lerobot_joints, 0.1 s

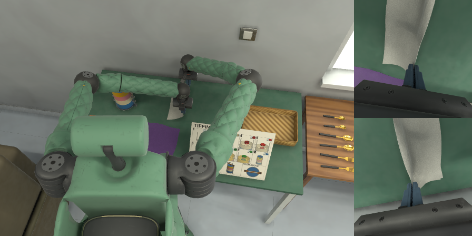R joints 80 30 -113 72 -91 60 -127, 897 -211 65, 0 0 -100, 16 99 0, 2. L joints 75 7 -109 85 75 -68 75, 695 -180 65, 0 0 -100, -15 -99 0, 2. Torso joints 881. Base. Camera -306 -233 1672, 51 5 -86, 2 -100 -5
{"right_j1.pos": 79.7, "right_j2.pos": 30.1, "right_j3.pos": -113.0, "right_j4.pos": 72.2, "right_j5.pos": -91.1, "right_j6.pos": 59.9, "right_j7.pos": -126.7, "right_grip.pos": 2, "left_j1.pos": 74.8, "left_j2.pos": 7.1, "left_j3.pos": -109.3, "left_j4.pos": 84.6, "left_j5.pos": 74.9, "left_j6.pos": -67.9, "left_j7.pos": 74.8, "left_grip.pos": 2, "t1.pos": 880.7, "forward.pos": 0.0, "left.pos": 0.0, "turn_left.pos": 0.0}

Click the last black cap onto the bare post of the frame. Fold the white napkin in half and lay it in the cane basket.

{"right_j1.pos": 82.2, "right_j2.pos": 30.8, "right_j3.pos": -113.0, "right_j4.pos": 74.5, "right_j5.pos": -90.2, "right_j6.pos": 61.6, "right_j7.pos": -125.7, "right_grip.pos": 5, "left_j1.pos": 76.9, "left_j2.pos": 8.3, "left_j3.pos": -108.2, "left_j4.pos": 87.4, "left_j5.pos": 76.3, "left_j6.pos": -69.6, "left_j7.pos": 75.3, "left_grip.pos": 5, "t1.pos": 881.1, "forward.pos": 0.0, "left.pos": 0.0, "turn_left.pos": 0.0}
